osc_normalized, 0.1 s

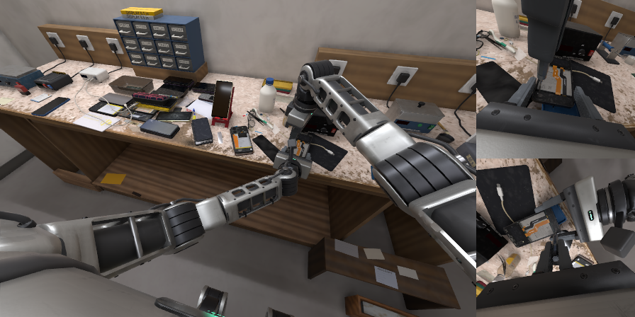R 597 -38 113, 9 2 -100, -94 34 -8, 12. L 609 -65 28, 93 -16 -34, -17 -98 0, 74. Camera 115 21 508, 64 18 -75, 27 -96 0

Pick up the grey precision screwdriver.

[-0.002, 0.005, -0.001, 0.000, 0.000, 0.000, 1.00, 0.000, 0.000, 0.000, 0.000, 0.000, 0.000, -0.17]
